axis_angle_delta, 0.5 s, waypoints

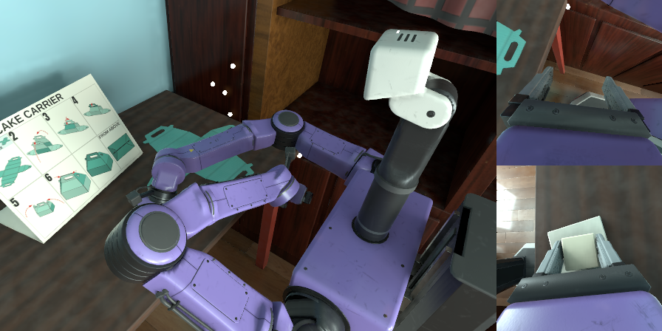R 501 176 818, -8 57 -82, 99 14 0, 61. L 274 -156 883, 9 -70 -71, -99 -12 0, 94. Base. Camera 54 466 1525, 38 -65 -66, -83 -56 7

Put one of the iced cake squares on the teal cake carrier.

right position: 0.2 -0.3 4.4; gripper: 5.5
left rotation: 0.53 0.85 -0.01 0.1
base: 0.0 0.0 0.0
